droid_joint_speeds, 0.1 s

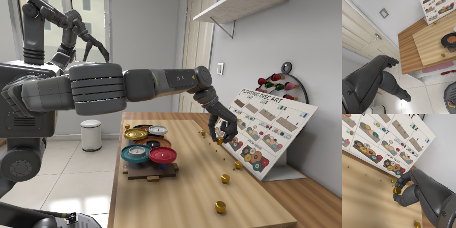R joints 122 61 -112 84 73 -66 51, 596 -446 128, 1 -1 -100, 91 -42 1, 19, tips 16 29 124, 24 63 125, 6 64 125, -10 43 56, -22 41 51. L joints 149 65 -74 124 -66 110 -115, 281 248 348, 0 0 -100, -100 0 0, 96, tips 15 12 123, 21 -106 124, 4 -106 125, -13 -107 122, -28 -104 102. Torso joints 219. Base. Camera 158 -883 372, 46 84 -27, 89 -46 7

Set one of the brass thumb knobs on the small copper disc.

[0.42, -0.12, -0.40, 0.73, -0.05, -0.19, 0.79, 0.96, 0.000, 0.000, 0.000, 0.000, 0.000, 0.000, 0.000, 0.000, 0.000, 0.000, 0.000, 0.000, 0.000, 0.000, 0.000, 0.03, -0.02, 0.02, -0.04, 0.02, 0.03, -0.01, 0.00, 0.000, 0.000, 0.000, 0.000, 0.000, 0.000, 0.000, 0.000, 0.000, 0.000, 0.000, 0.000, 0.000, 0.000, 0.000, -0.013, 0.000, 0.000, 0.00]
